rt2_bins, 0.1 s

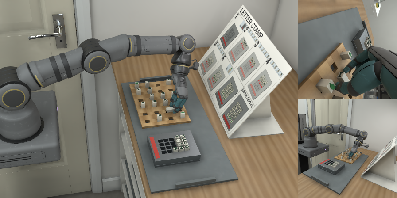R 568 -11 31, -35 -1 -94, 1 -100 0, 14, tips 12 21 105, 12 58 106, 5 37 62. Base. Camera 232 -1017 913, 19 76 -63, 98 -22 3

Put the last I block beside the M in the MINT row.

0 128 128 128 128 128 128 227 128 130 128 128 126 128 128 128 128 128 128 128
